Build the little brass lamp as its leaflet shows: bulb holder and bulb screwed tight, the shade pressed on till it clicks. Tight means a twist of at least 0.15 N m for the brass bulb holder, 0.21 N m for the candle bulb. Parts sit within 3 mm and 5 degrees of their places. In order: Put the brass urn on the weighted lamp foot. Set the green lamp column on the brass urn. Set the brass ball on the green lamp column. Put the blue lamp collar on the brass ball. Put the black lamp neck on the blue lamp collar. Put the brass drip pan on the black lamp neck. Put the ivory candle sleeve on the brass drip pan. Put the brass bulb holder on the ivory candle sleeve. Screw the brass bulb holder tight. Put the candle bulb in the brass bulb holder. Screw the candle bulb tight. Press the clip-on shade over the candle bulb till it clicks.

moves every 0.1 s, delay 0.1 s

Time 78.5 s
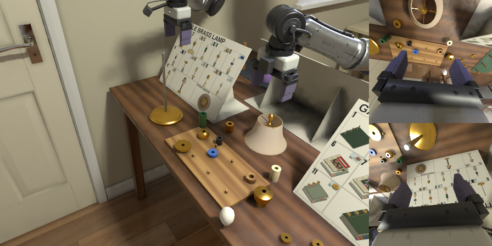C537 R496582484500600500447500585094e529564554 L562594414500600500553500415094e639573427

hold
R500498500 L500498500
R500492500e500492500 L500492500e500492500
R500484500e500484500 L500484500e500483500
R500477499e500478500 L499477499e500478500
R500473500e499477499 L500473500e499477499
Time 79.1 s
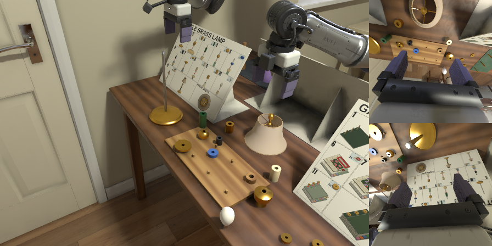C537 R496579484500600500447500585094e528561554 L562590414500600500553500415094e639570427

R500473500e499477499 L500473500e499477499
R499477500e500478500 L500477500e500478500
R500479500e500478500 L500479500e500479500
R500480500e500479500 L500480500e500479500
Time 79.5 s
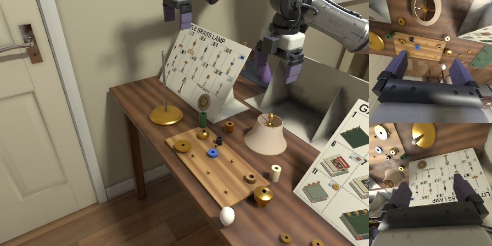C537 R496568484500600500447500585094e528551553 L562580414500600500553500415094e638561427

R500480500e500479500 L500480500e500479500
R500480500e500479501 L500480500e501479500
R500480500e500479501 L500480500e501479500
R500483500e501480501 L500483500e501480501
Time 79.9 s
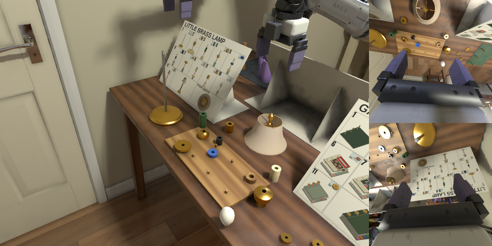C537 R496560484500600500447500585094e528543553 L562571414500600500553500415094e638552427

R500490500e502486501 L500490500e502485502
hold
hold
hold
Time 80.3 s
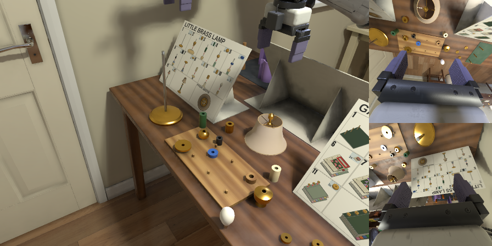C537 R496555484500600500447500585094e529537554 L562567414500600500553500415094e639546427

hold
hold
B503500500
B510500500
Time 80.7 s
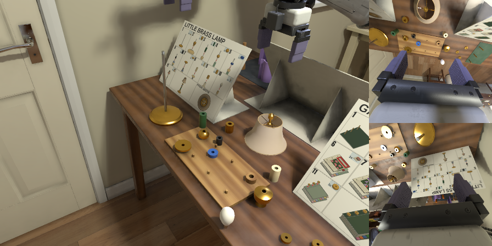C537 R496555484500600500447500585094e529537554 L562567414500600500553500415094e639546427

B521500500
B533500500
B543499501
B552499501
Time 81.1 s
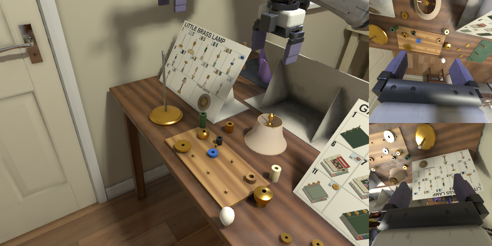C537 R490555480500600500447500585094e522537550 L556567411500600500553500415094e632546423

B559500501
B565500500
B569499500
B570499501
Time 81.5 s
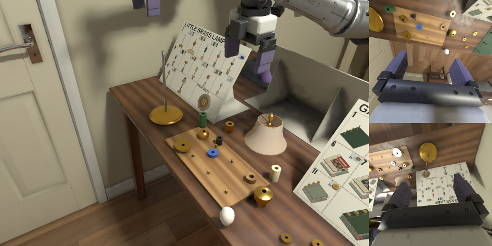C537 R470555467500600500447500585094e502537537 L536567398500600500553500415094e612546411

B569499501
B567499501
B562499500
B556500501
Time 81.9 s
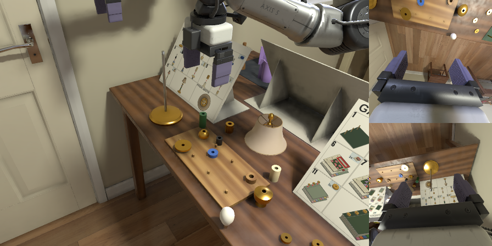C537 R445555452500600500447500585094e477537522 L511567383500600500553500415094e588546396

B548500501
B539499501
B528499500
B517500500
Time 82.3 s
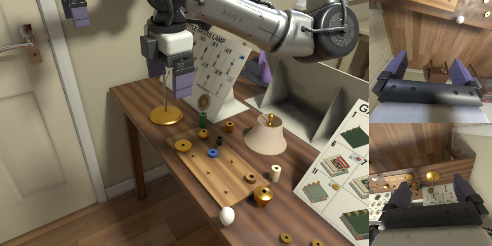C537 R427555441500600500447500585094e459537511 L493566371500600500553500415094e570546385

hold
hold
hold
hold
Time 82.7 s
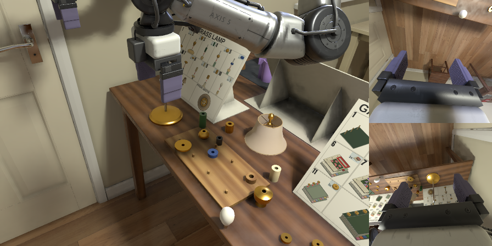C537 R423555439500600500447500585094e455537509 L490567369500600500553500415094e566546383

hold
hold
hold
R491500504e491495506 L509509495502502497468e510493489
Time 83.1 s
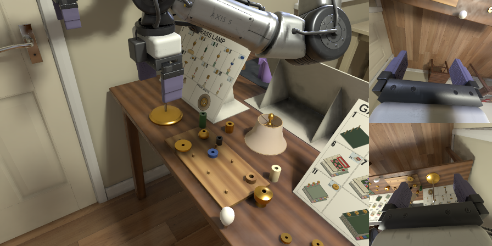C537 R424555439500600500447500585094e456537509 L490567370500600500553500415094e566546383

R480500509e482488513 L520519489504505494500e520485477
R469500514e475482518 L530529483505507491500e526478470
R464500517e477481517 L535534480506508489500e526474468
R461500519e481484513 L539537478506508487500e521477474
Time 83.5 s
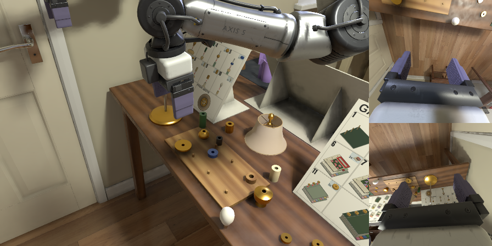C537 R414555443500600500447500585094e449532513 L499575365510599505547500412076e573541375

R462499518 L540536478506509487500e515486485
R462499518 L540537481506509487500
R463500517 L540538484505509486500
R470500514 L541538490505509486500
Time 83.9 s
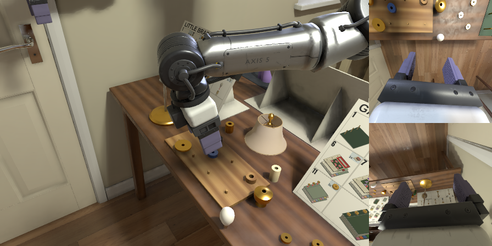C537 R398555450500600500447500585094e442526517 L515591356529595511535500406062e580534368

R479500510 L542538497504509486500
R489500505 L543538505503509486500
L542537511503510486500
L541537515503510486500
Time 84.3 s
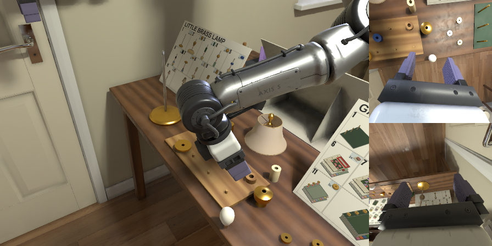C537 R390555454500600500447500585094e440522518 L533607356549586511523500403062e583536370

L540536517502509486500
L540535518501508486500
L539535517501508486500
L531535513501507489500
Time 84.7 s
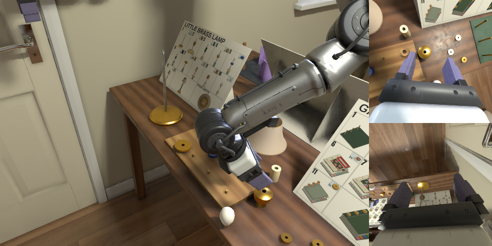C537 R391555454500600500447500585094e439522518 L550622363567574507510500400062e584540375

L521533509500505493500
L510524504500503496500
L504515502
L500507500
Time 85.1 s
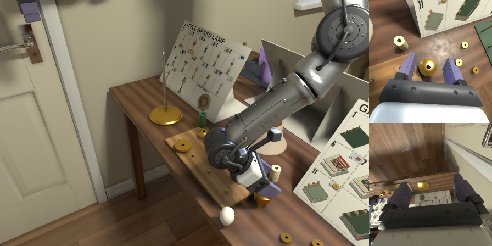C537 R391555454500600500447500585094e440522518 L558634367575567503503500400062e580546381

L500503500
hold
hold
L500500500
hold
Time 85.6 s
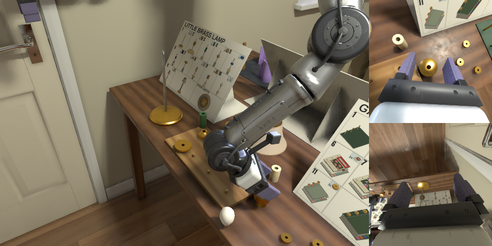C537 R391555454500600500447500585094e440522518 L558636367574567503503500400062e578546383

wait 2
L500509500500500500496
L500517500
L499519501
L499516500
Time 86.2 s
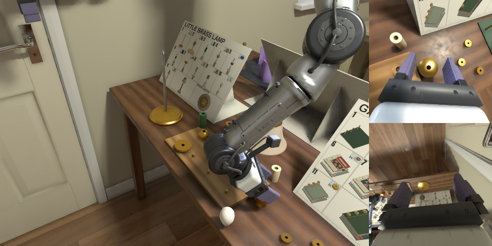C537 R391555454500600500447500585094e440522518 L558639367575567503503500400062e575548385

L500509499
hold
hold
L500500500
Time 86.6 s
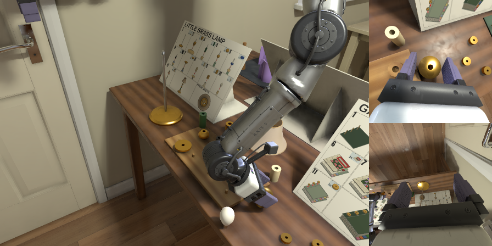C537 R391555454500600500447500585094e440522518 L558643367574567503503500400058e570549387

hold
hold
L500500500500500500484
hold
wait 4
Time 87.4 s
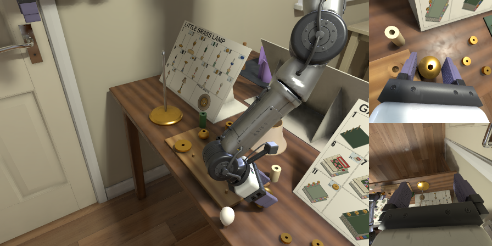C537 R391555454500600500447500585094e440522518 L558643367574567503503500400052e570549387

hold
hold
L500493500500500500491
L499481500
L494470505500496500500
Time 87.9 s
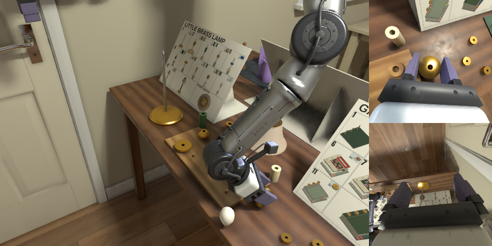C537 R390555454500600500447500585094e440522518 L558643367574567503503500400047e571549387

L483466514500490500500
L471467525500485500500
L463470531500482500500
L461472533500480499500e489502503
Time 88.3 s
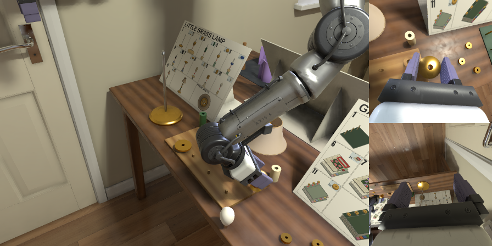C537 R391555454500600500447500585094e440522518 L551630372573567511515500401047e579546383

L461473533501479499500e486498498
L461472532501479500500e485494492
L460472531500480500500e485491490
L460473532500480500500e484491489
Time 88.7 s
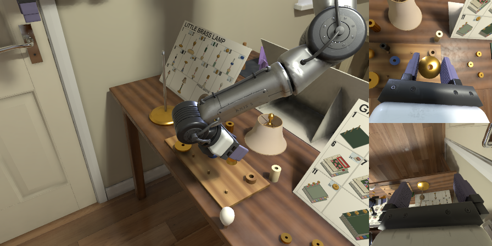C537 R391555454500600500447500585094e440522518 L535618385567567531542500409047e574546382

L461473533501479500500e485490488
L463472534501479500500e487490489
L466472536501479500500e492495496
L469472539501479500500e498502503
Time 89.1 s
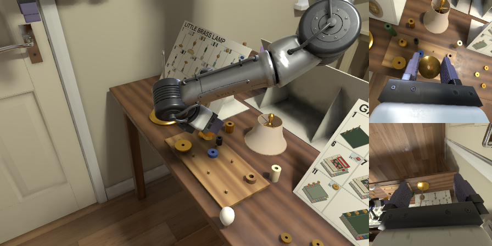C537 R391555454500600500447500585094e440522518 L519607399556567549566500425047e568542377

L473473542500479500500
L476473544500479500500
L478473545501480500500
L480473546501480500500
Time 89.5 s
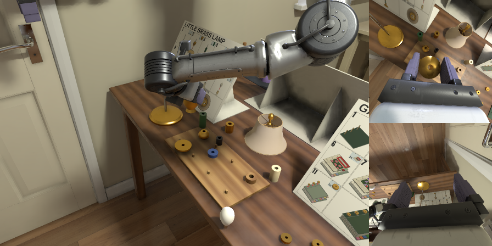C537 R391555454500600500447500585094e440522518 L507595416539567563585500448047e568544380

L481472546500480500500
L482472546500480500500
L481472546501480500500
L481473545501479500500
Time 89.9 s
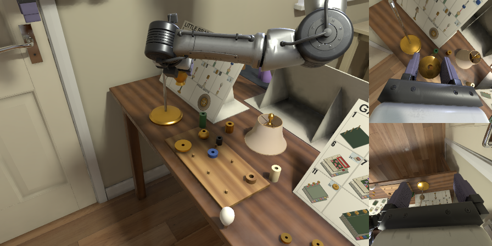C537 R391555454500600500447500585094e440522518 L499584435519567571597500474047e570548386

L481474545500480500500
L482478543500481500500
L483483540500483500500
L485490535501485500500
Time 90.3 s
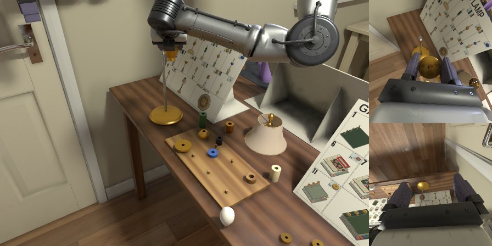C537 R391555454500600500447500585094e440522518 L491573453498567574600500503047e569553395

L487495532500487501500
L489499528500489501500
L490503526500490500500
L492507519500492500500
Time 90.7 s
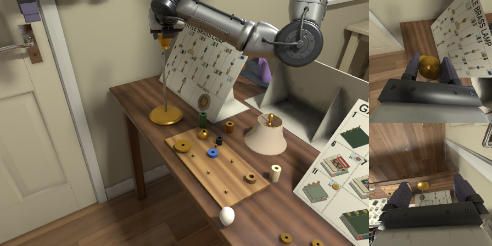C537 R391555454500600500447500585094e440522518 L485570467484567572598500522047e568557406

L496509510
L499508502
R500500500 L500505499
L500503500
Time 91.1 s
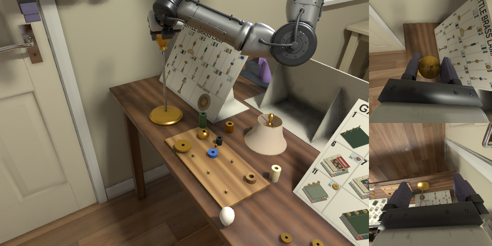C537 R391555454500600500447500585094e440522518 L483574472479567571596500529047e568559411

hold
hold
hold
L500501500500500500508
L500502500
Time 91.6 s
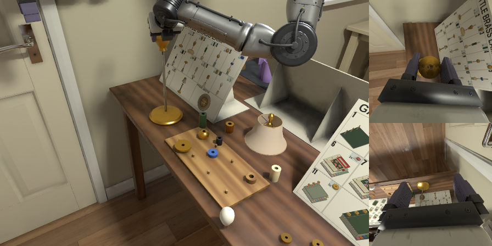C537 R391555454500600500447500585094e440522518 L483574472479567571596500529047e568559411

L500504501
L500506500
L500505500
hold
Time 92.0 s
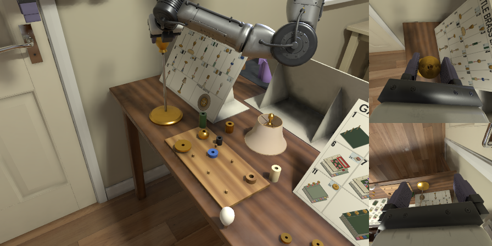C537 R391555454500600500447500585094e440522518 L483576472479567571596500529047e569559412

L500500500500499500507
hold
L500499500500500500500
hold
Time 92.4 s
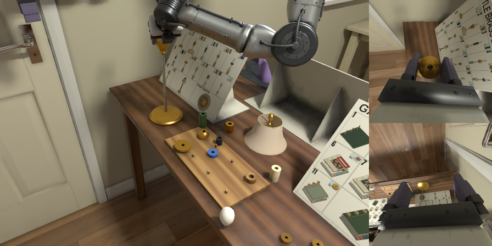C537 R391555454500600500447500585094e440522518 L483577472478567571596500529047e569559412

hold
L500500500
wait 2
L500512500502500500500
L500524500503500501500
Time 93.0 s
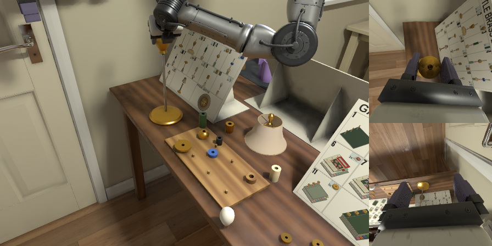C537 R391555454500600500447500585094e440522518 L483577472478567571596500529047e569559412

L501534500506500502500
L500538500508500503500
L500541500510500503500
L500541500510500503500
